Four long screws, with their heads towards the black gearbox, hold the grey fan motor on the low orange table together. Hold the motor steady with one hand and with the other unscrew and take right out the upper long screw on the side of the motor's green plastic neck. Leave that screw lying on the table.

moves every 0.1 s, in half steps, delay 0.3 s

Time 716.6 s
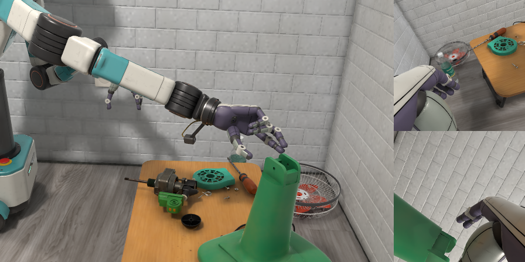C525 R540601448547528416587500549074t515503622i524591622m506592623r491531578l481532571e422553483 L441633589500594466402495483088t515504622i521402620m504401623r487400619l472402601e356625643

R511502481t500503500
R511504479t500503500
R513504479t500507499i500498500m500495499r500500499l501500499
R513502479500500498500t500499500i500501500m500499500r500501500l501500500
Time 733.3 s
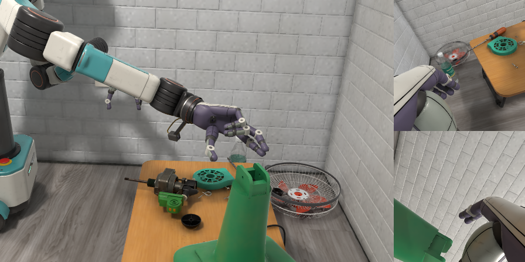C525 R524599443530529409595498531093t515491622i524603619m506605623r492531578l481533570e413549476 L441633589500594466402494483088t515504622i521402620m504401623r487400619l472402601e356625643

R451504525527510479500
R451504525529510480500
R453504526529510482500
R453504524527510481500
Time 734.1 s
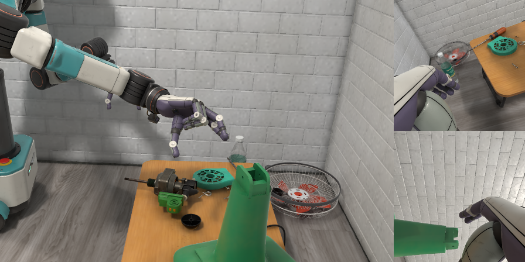C525 R504602455529555422593464509093t515490622i524603619m506605623r492531578l481533570e397545468 L441633589500594466402494483088t515504622i521402620m504401623r487400619l472402601e356625643

R451506523527510481500
R451506523529512482500
R449506525529512480500
R449506525529510480500
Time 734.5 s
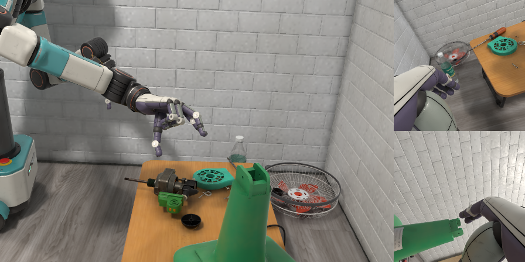C525 R493603461533566433586450493093t515490622i524603619m506605623r492531578l481533570e390543465 L441633589500594466402494483088t515504622i521402620m504401623r487400619l472402601e356625643

R451508523529510482500
R451508523527510481500e474496495
R453506524527510481500e472498495
R457504522525508483500
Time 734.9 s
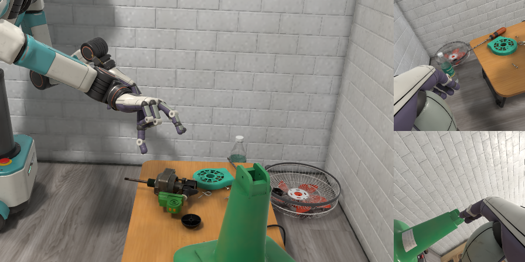C525 R480606468540575448575440471093t515490622i524603619m506605623r492531578l481533570e382540463 L441633589500594466402494483088t515504622i521402620m504401623r487400619l472402601e356625643

R467504514519506487500
R481506509510504493500
R492502504
R496498502502502500500
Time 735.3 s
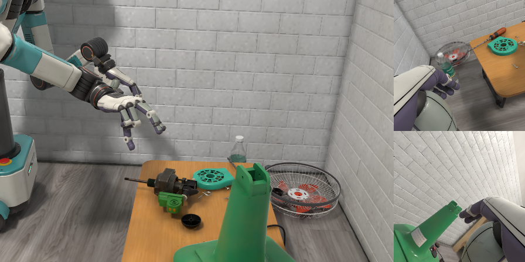C525 R472607473546578459565438456093t515490622i524603619m506605623r492531578l481533570e378539463 L441633589501594466402495483088t515504622i521402620m504401623r487400619l472402601e356625643

hold
R500498500
hold
hold
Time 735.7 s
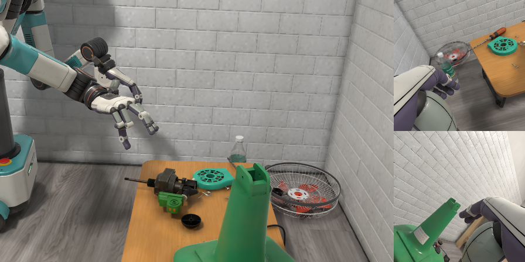C525 R469608474548579462562439451093t515490622i524603619m506605623r492531578l481533570e377539463 L441633589500594466402495483088t515504622i521402620m504401623r487400619l472402601e356625643

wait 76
R508502506500496502500t500502500i500499500m500498500
R517508517500492504500t500505500i500496501m500495500
R530514530500488508500t500508500i500493502m500492500
R546520541499484514500t500510500i500491503m500490500
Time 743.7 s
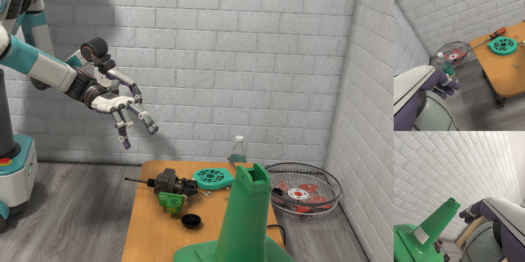C525 R469608474548579462562439451093t515490622i524603619m506605623r492531578l481533570e377539463 L441633589500594466402495483088t515504622i521402620m504401623r487400619l472402601e356625643

R553524549501480516500t500511500m500489500
R557524553501478516500t500511500i500494502m500489500
R559524553501478516500t500511500i500493501m500489500
R557526553501478516500t500509500i500491501m500489500
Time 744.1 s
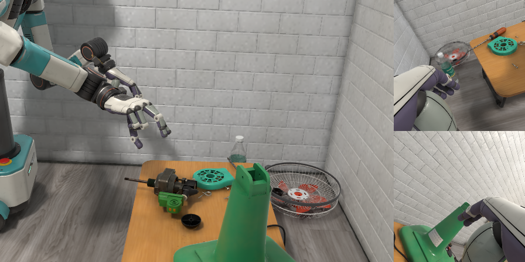C525 R477612482545583467572444458081t515500622i524595622m506596623r492531578l481533570e383541464 L441633589500594466402495483088t515504622i521402620m504401623r487400619l472402601e356625643

R557524553501478516500t500507500i500489501m500489500
R557524555501478516500t500505500i500489500m500489500
R559524555501478516500t500505500i500491500m500489500
R559524553501476516500t500505500i500494500m500489500e557510527
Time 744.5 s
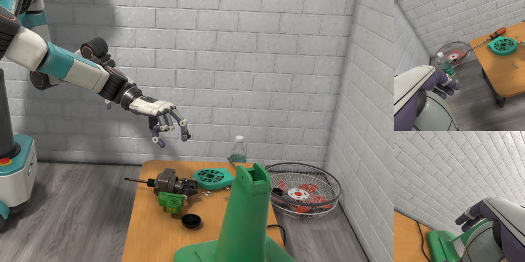C525 R490618494539589475584455471057t515512622i523586623m506582623r492531578l481533570e394546467 L441633589500594466402495483088t515504622i521402620m504401623r487400619l472402601e356625643

R557526553501476516500t500506500i500493500m500494500
R559524553499478516500t500507500i500492500m500494500
R557526553501478516500t500508500i500491500m500496500
R557524553501478516500t500509500i500492500
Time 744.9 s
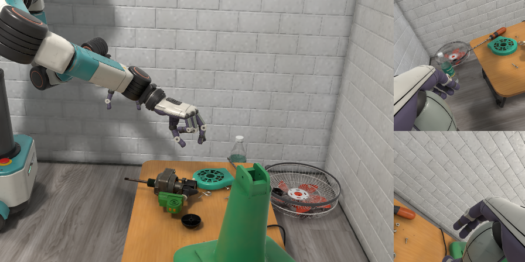C525 R505625508530594482594468489036t515519622i523574623m506567623r492531578l481533570e409550474 L441633589500594466402495483088t515504622i521402620m504401623r487400619l472402601e356625643

R555526551499480514500t500505500
R551530549499482512500t500505500e557506551
R544532542500486508500t500503499i500497500m500498499e551508551
R540532538498490504500t500509497i500495499m500495498r500499497l501499498
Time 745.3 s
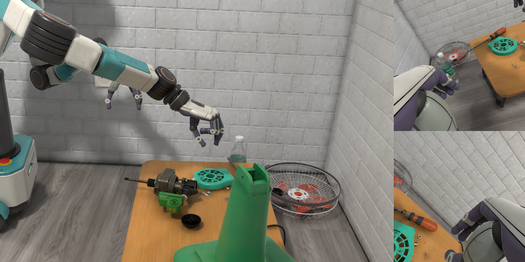C525 R517631520521597486598480505020t516529622i524564623m506563623r492531578l481533570e422553484 L441633589500594466402495483088t515504622i521402620m504401623r487400619l472402601e356625643

R534540536498492502500t499502500i501500500m500500499r499500500l501500501
R534540536498492500500i500502500m500501500
R534536534498492500500r500500501
R534536534498492500500m500501501
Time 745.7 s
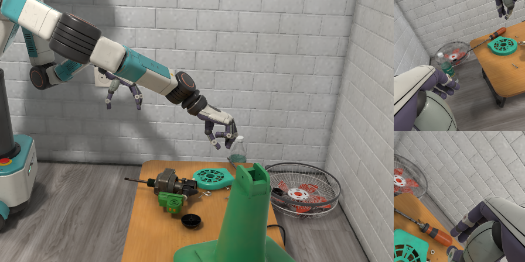C525 R525638528517598487598484513011t516534621i524560622m506560622r492531577l482532569e430554492 L441633589500594466402495483088t515504622i521402620m504401623r487400619l472402601e356625643

R534538536498492500500
R534540536498492502500
R532538532498494502500
R529534528498494500500
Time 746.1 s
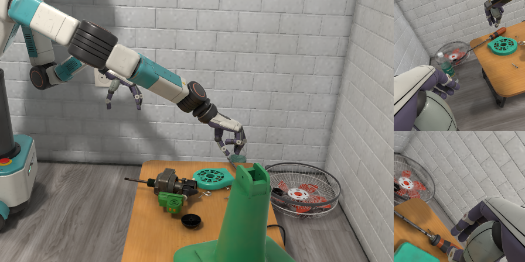C525 R533647536518597486597485520015t515532622i524563623m506562623r491531578l482532571e438560504 L441633589500594467402495483088t515504622i521402620m504401623r487400619l472402601e356625643

R519532519
R511532511498498500500e509522549
R506528504e506520538
R502522502e501520528
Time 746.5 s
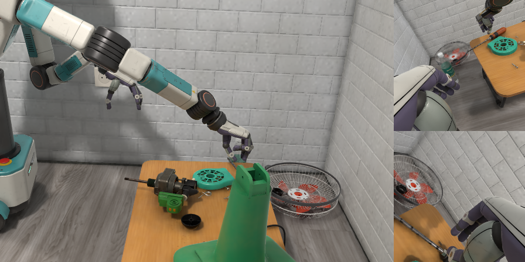C525 R540657543517598486596487525015t515532622i524563623m506563623r491531579l482532571e444568522 L441633589500594467402495483088t515504622i521402620m504401623r487400619l472402601e356625643

R500516500e497516518
R500510500e499510512
Re500504506
hold
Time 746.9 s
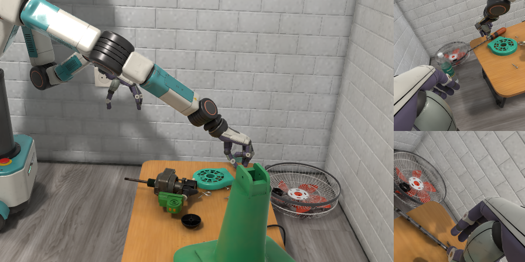C525 R541662544517597485596487525015t515532622i524563623m506563623r491531579l482532571e444571528 L441633589501594466402495483088t515504622i521402620m504401623r487400619l472402601e356625643

hold
hold
hold
hold
hold
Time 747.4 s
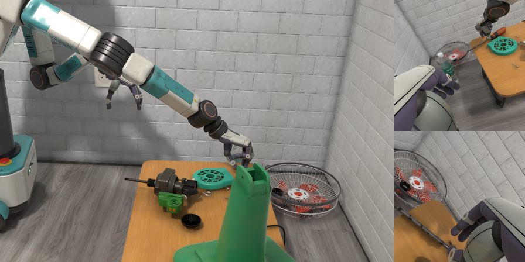C525 R541663544517597485596487525015t515532622i524563623m506563623r491531579l482532571e444573529 L441633589500594466402495483088t515504622i521402620m504401623r487400619l472402601e356625643

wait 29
R500502500
R500504500
R498508500
R498508500
R500512502
R500514502
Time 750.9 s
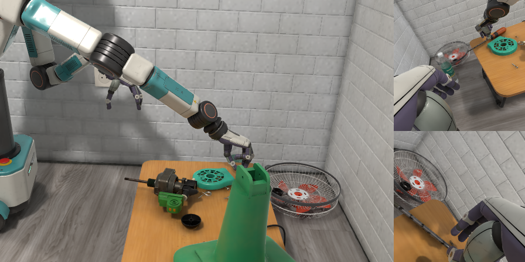C525 R541664544517597485596487525015t515532622i524563623m506563623r491531579l482532571e444573530 L441633589500594466402495483088t515504622i521402620m504401623r487400619l472402601e356625643

R500512502
R500510500500500498500
R500508500
R500504500500500500500
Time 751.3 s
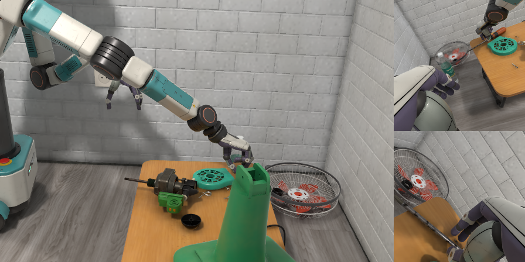C525 R540667544517597485596487525015t515532622i524563623m506563623r491531579l482532571e443576533 L441633589500594466402495483088t515504622i521402620m504401623r487400619l472402601e356625643

hold
R498502500
Rt501500500
hold
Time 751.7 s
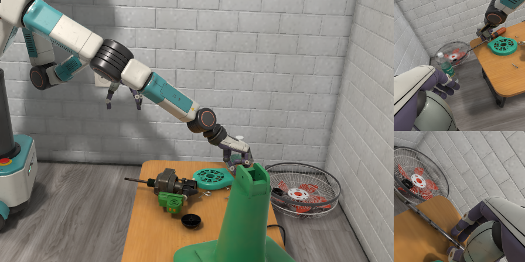C525 R541668544518597485596486525015t514533622i524563623m506563623r491531579l482532571e442579536 L441633589500594466402495483088t515504622i521402620m504401623r487400619l472402601e356625643

hold
Rt501501500i500501500m500498500
Rt501505500i500497500m500495500
Rm500494500
Rm500494500
Rt500504500i500497500m500494500
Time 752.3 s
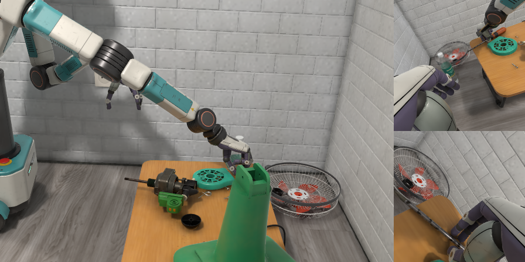C525 R540668544517597485596487525014t514533622i524563623m506562623r491531579l482532571e442579536 L441633589500594466402495483088t515504622i521402620m504401623r487400619l472402601e356625643

Rt500504500i500496499m500499500
Rt500499500i500496499m500500499
R500502500i500496499
Rt501502499i500502500m500497499
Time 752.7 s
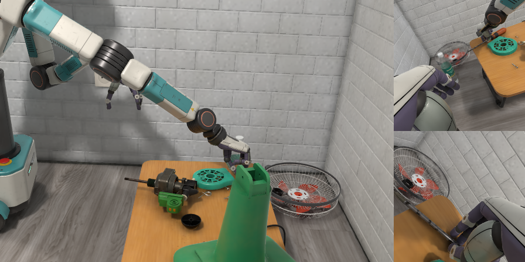C525 R540668544518597485596487525005t515537622i524559622m506556624r491531579l482532571e442579536 L441633589500594466402495483088t515504622i521402620m504401623r487400619l472402601e356625643

Rt501508498i500501500m500495499r500500498l501500499
Rt502513496i499498500m499493498r500499496l501499497
Rt502515494i499495499m499492496l502499496
Rt501513495m499491496r500499496l502499496
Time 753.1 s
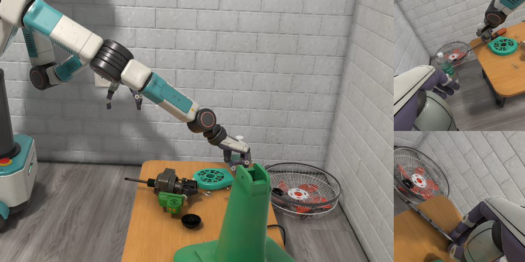C525 R540668544518597485596486525004t515537622i524557622m507556623r491531578l482532571e442579536 L441633589500594466402495483088t515504622i521402620m504401623r487400619l472402601e356625643

Rt501512495i499494498r500499496l502500496
Rr500499496l501499496
Rr500499496l501499496
Ri499495499r500499496l501499496
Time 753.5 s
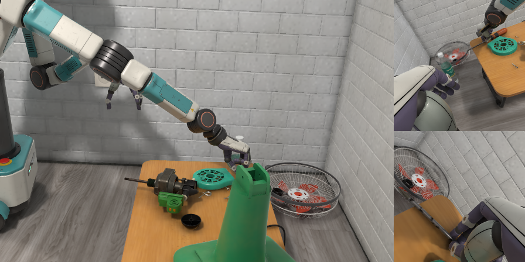C525 R540668544518597485596486525001t515540622i523557622m506556624r492530575l483531566e442579536 L441633589500594466402495483088t515504622i521402620m504401623r487400619l472402601e356625643

Rr500499496
Rr500499496l500500498
Rr500499496l500501498
hold
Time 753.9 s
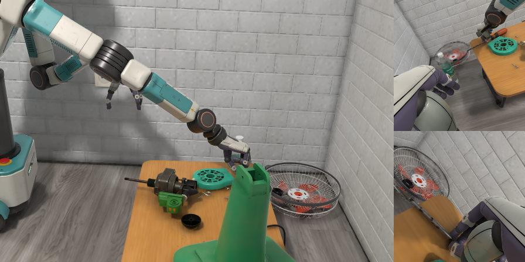C525 R540668544518597485596486525002t515540622i523557622m506556624r492529570l484530561e442579536 L441633589500594466402495483088t515504622i521402620m504401623r487400619l472402601e356625643

Rr500500496l500501499
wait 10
Rt500511496m499491496r500501498l501500500
hold
hold
hold
R500498500
R500494498
R498492498500498500500
R498492494500494500500
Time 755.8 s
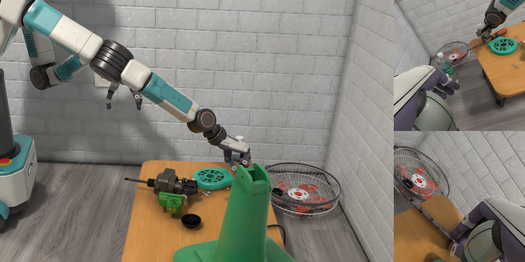C525 R540668544518597485596486525001t514540622i523557622m506556624r492529564l483531557e442579536 L441633589500594466402495483088t515504622i521402620m504401623r487400619l472402601e356625643

R497496490500490498500
R497498488500490498500
R497498488502488500500e491512483
R497498488502488500500e487518485
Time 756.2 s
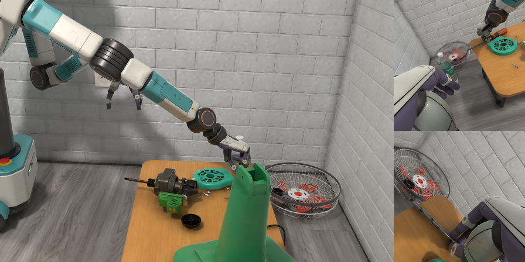C525 R540668544518597486595487527002t514539622i523556622m506555623r492529564l483531557e443578534 L441633589500594466402495483088t515504622i521402620m504401623r487400619l472402601e356625643

R497498486500488498500
R499498490500492498500
R498500494500496498500
R498502498
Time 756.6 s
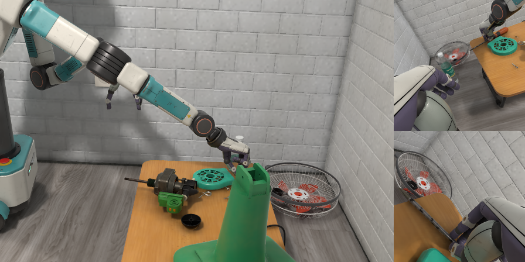C525 R540668541519597488593486535001t514539622i523556622m506555623r492529564l483531557e441580530 L441633589500594466402494483088t515504622i521402620m504401623r487400619l472402601e356625643

hold
hold
R500500500
hold
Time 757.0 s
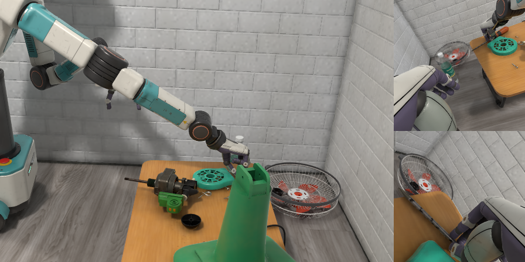C525 R539668539521597489591484538001t514539622i523556622m506555623r492529564l483531557e439582529 L441633589500594466402495483088t515504622i521402620m504401623r487400619l472402601e356625643

hold
hold
Rt500510496i499497499m500494497
Rt500504499i500499500m500498499r500500499
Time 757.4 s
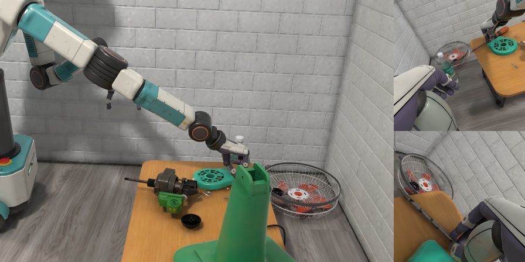C525 R539668540521597489591485538002t514539622i523556622m506555623r492529564l483531557e439582530 L441633589500594466402495483088t515504622i521402620m504401623r487400619l472402601e356625643

Rt500499500i500501500m500501500r500500499
Rr499500500
Rt500499500i500501500r499500500
Rt500499500m500501500r500500499
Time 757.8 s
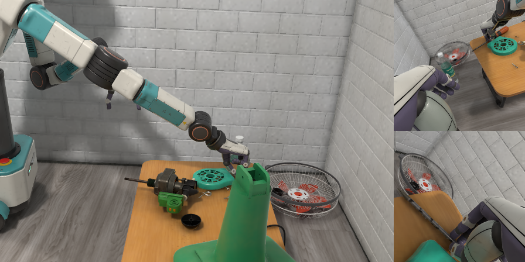C525 R539668539521597489591485538002t514539622i523557622m506556624r492529564l483531557e439582530 L441633589500594466402495483088t515504622i521402620m504401623r487400619l472402601e356625643

Rt500497500i500503501m500503500r500500499
Rt500495500i500504501m500504500
Ri500503501
Rt500498500i500501500
Ri500499500
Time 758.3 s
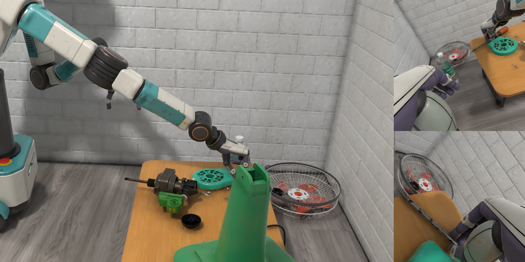C525 R539668539521597489591485538007t514537622i523558622m506558624r492529565l483531557e439582530 L441633589500594466402495483088t515504622i521402620m504401623r487400619l472402601e356625643

R500498500
R500498500500498500500
hold
R500498502500500500500m500501499r500500503l500500505
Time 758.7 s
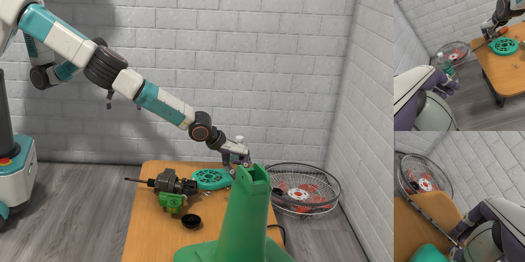C525 R539668539521597489591485538013t514533622i523561623m506561624r492529565l483531557e439582530 L441633589500594466402495483088t515504622i521402620m504401623r487400619l472402601e356625643

hold
R500498500t501500500r500500503l500500506
Ri500501500r499500503l500501506
Rr499500503
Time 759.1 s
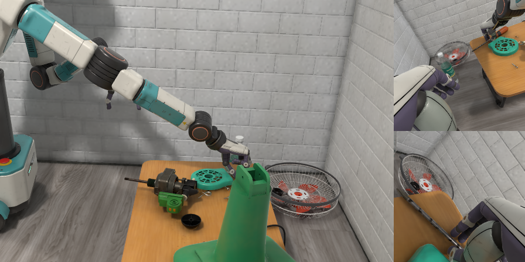C525 R539668540521597489591485539013t514533622i523560622m506561623r492529567l483531559e439582530 L441633589500594466402495483088t515504622i521402620m504401623r487400619l472402601e356625643

Rr499501503l500501505
Rr500501503l500501504
Rm501499500r500501503
Rr500501503l500501502
Rr500501503l500501502
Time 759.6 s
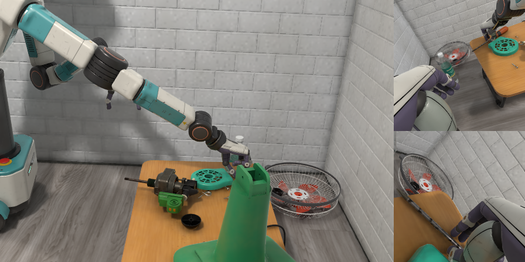C525 R539668539521597489591485539013t515533622i523561623m506562623r492529573l482531565e439582530 L441633589500594466402495483088t515504622i521402620m504401623r487400619l472402601e356625643

Rl500501502
Rl500500503
hold
Rl500500501
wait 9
R502494500
R502488500
R500478500
R500472500
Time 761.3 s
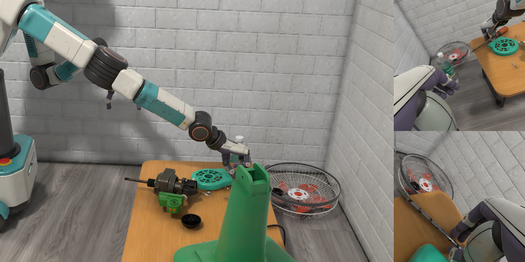C525 R539668539521597489591485539013t515533622i523561623m507561623r492531578l482532570e439582530 L441633589500594466402495483088t515504622i521402620m504401623r487400619l472402601e356625643

R498468500
R492468498
R484468491
R480468493e491466447
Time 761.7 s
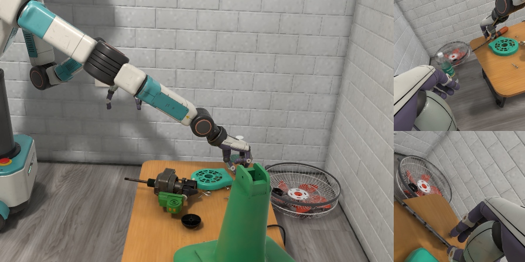C525 R540663540521597489591485539013t515533622i523561623m507561623r492531578l482532570e442574523 L441633589500594466402495483088t515504622i521402620m504401623r487400619l472402601e356625643

R480466493
R484470493
R488480493
hold
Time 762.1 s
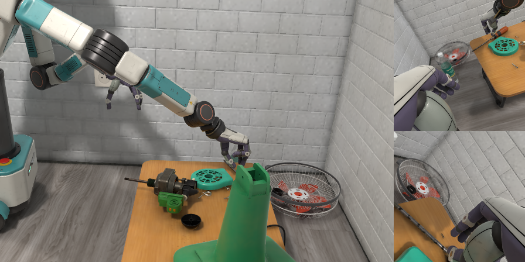C525 R537656538521597489591485539013t515533622i523561623m507561623r492531578l482532570e440566513 L441633589500594466402495483088t515504622i521402620m504401623r487400619l472402601e356625643

hold
hold
hold
hold
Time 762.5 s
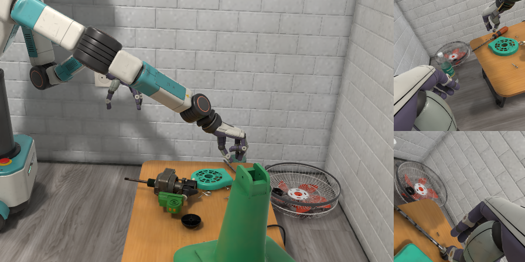C525 R535653537521597489591485539013t515533622i523561623m507561623r492531578l482532570e439565509 L441633589500594466402494483088t515504622i521402620m504401623r487400619l472402601e356625643

R492490496500502500500i500501500m500501500
R481480487502506500500t500496500i500505500m500505500
R465466472504512502500t500493500i500508500m500508500
R452454461504516502500t500490500i501510500m500510500
R444444455504516502500t500489500i501511500m500511500
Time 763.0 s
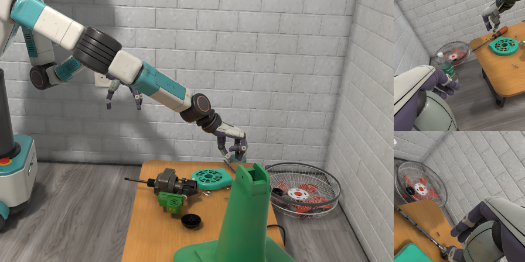C525 R534652537521597489591485538013t515533622i523561623m507561623r492531578l482532570e438565508 L441633589500594466402494483088t515504622i521402620m504401623r487400619l472402601e356625643

R440442453506518502500t500488500i500511499m500511500
R438442453506518502500t500488500i500511499m500511500
R436446453506518504500t500488500i500511499m500511500
R434456452506518504500t500489500i500511499m499511500
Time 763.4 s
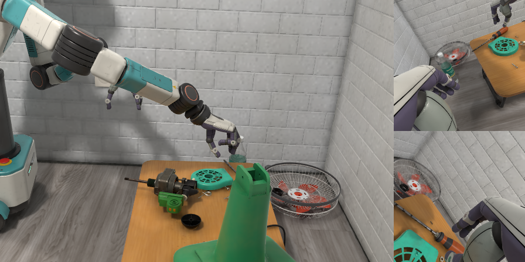C525 R523641528518598490595485526037t515522622i524574624m507574623r492531578l482532570e426559489 L441633589500594466402494483088t515504622i521402620m504401623r487400619l472402601e356625643

R428468452506516502500t500489499i500511498m499511500e439466451
R425478450504516500500t500489500i500511498m500511500
R423484450504516500500t500488500i500510498m500511500
R421490448504514502500t500488500i500510497m500511500
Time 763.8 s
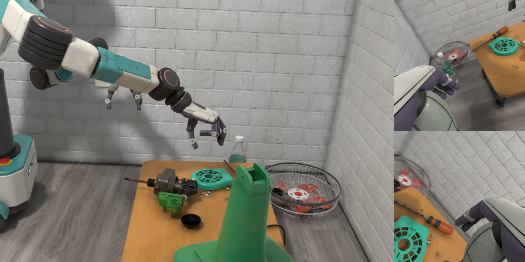C525 R511631518516598491598486513062t515509622i524586623m507586623r492531578l482532570e415554479 L441633589500594466402494483088t515504622i521402620m504401623r487400619l472402601e356625643

R421488448506514500500m500509500
R421488448506516500500m500505500
R421488448504516500500i500502499
R421488450504514500500
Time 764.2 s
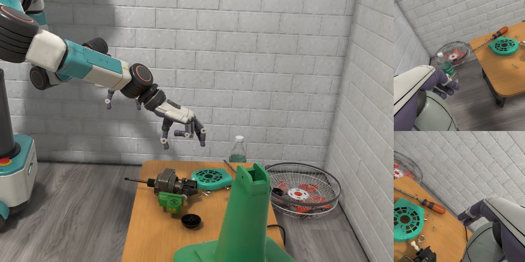C525 R493628507514599493599486501090t515495622i524599621m506600623r492531578l482532570e400548469 L441633589500594466402494483088t515504622i521402620m504401623r487400619l472402601e356625643

R421488450506514500500
R425490450504514502500e424470490
R430490454504514502500
R450492467504510500500
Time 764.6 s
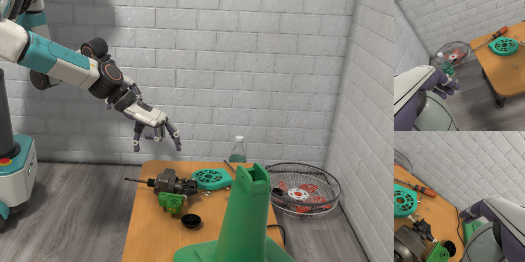C525 R476625496514599495598485489093t515491622i524603619m506605623r492531578l482532570e383540464 L441633589500594466402494483088t515504622i521402620m504401623r487400619l472402601e356625643

R469496480502506500500
R486498491
hold
hold
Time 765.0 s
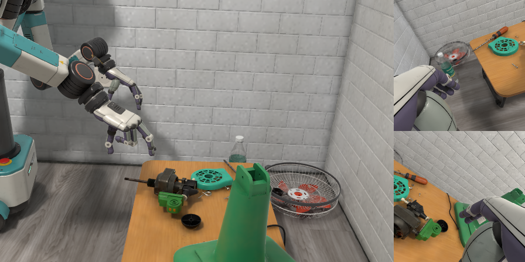C525 R461623486514599497597486479093t515490622i524604619m506605623r492531578l482532570e369534462 L441633589500594466402495483088t515504622i521402620m504401623r487400619l472402601e356625643

hold
hold
hold
hold
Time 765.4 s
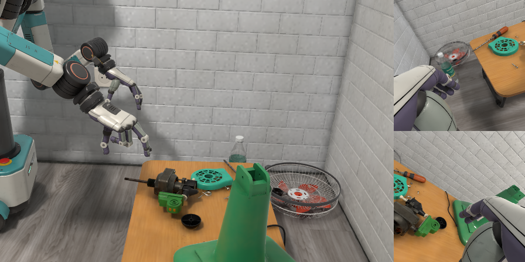C525 R459623485513599497597486478093t515490622i524604619m506605623r492531578l482532570e367533462 L441633589500594466402495483088t515504622i521402620m504401623r487400619l472402601e356625643

hold
hold
hold
hold
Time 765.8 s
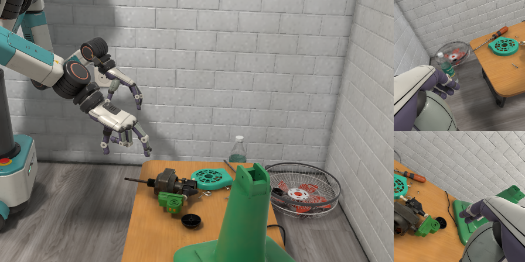C525 R459623485513599497597486478093t515490622i524604619m506605623r492531578l482532570e367533462 L441633589500594466402495483088t515504622i521402620m504401623r487400619l472402601e356625643

hold
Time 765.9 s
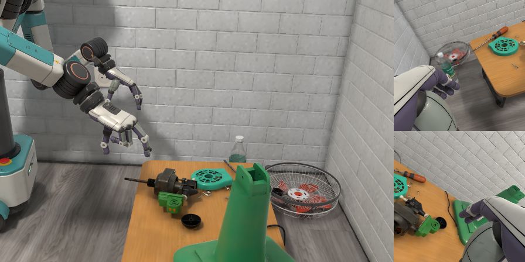C525 R459623485513599497597486478093t515490622i524604619m506605623r492531578l482532570e367533462 L441633589500594466402495483088t515504622i521402620m504401623r487400619l472402601e356625643

hold
hold
hold
hold
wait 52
done
